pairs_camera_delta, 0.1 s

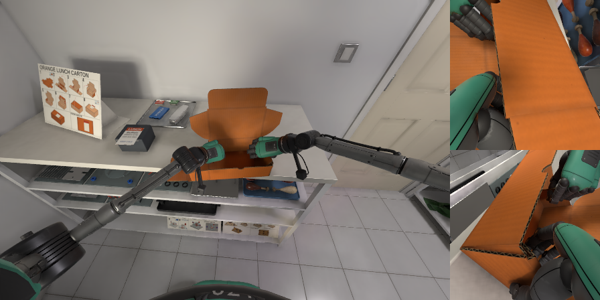R 150 22 673, 4 18 98, -100 2 4, 40, tips 15 23 124, 20 79 124, 4 77 124, -12 73 121, -28 77 109. L -53 26 678, -22 6 97, -93 28 -23, 0, tips 17 -40 106, 19 -54 108, 6 -46 61, -10 -43 56, -22 -42 51. Base. Head 3 43. Camera 1427, 0 -71 -70

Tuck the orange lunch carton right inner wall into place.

R: position x=+1 y=+5 z=+9 rotation rx=-0.5 ry=+1.0 rz=-0.6 grip=-15 thumb thumb_x=+3 thumb_y=+30 thumb_z=-10 index index_x=+0 index_y=-18 index_z=-2 middle middle_x=+1 middle_y=-6 middle_z=-1 ring ring_x=+0 ring_y=+0 ring_z=+0 little little_x=+0 little_y=+0 little_z=+0 | L: position x=-1 y=+7 z=+8 rotation rx=-0.8 ry=-0.3 rz=+0.1 thumb thumb_x=+5 thumb_y=-18 thumb_z=-13 index index_x=+3 index_y=+14 index_z=-10 middle middle_x=+0 middle_y=+1 middle_z=+3 ring ring_x=+0 ring_y=+0 ring_z=+0 little little_x=+0 little_y=+0 little_z=+0 | base forward=+0 left=+0 turn_left=+0.0
